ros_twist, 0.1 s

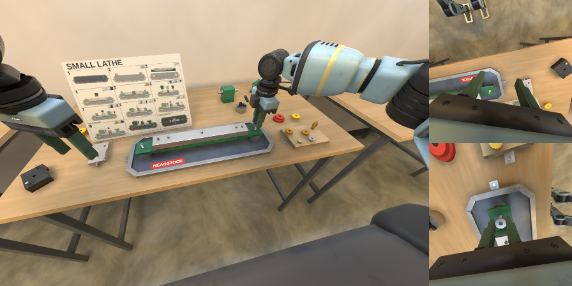R 601 -279 86, 1 2 -100, -100 0 -1, 23. L 469 238 194, 1 -1 -100, 42 91 0, 65. Base. Head -13 46. Camera 197 -17 440, 67 -15 -72, -22 -98 0

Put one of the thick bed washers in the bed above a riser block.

right_twist: {linear: {x: -0.003, y: -0.010, z: -0.030}, angular: {x: 0.00, y: 0.00, z: 0.00}}
right_gripper: {position: 0.000}
left_twist: {linear: {x: 0.000, y: 0.000, z: 0.000}, angular: {x: 0.00, y: 0.00, z: 0.00}}
left_gripper: {position: 0.065}
cmd_vel: {linear: {x: 0.000, y: 0.000}, angular: {z: 0.00}}
head: {pan: 0.00, tilt: 0.00}
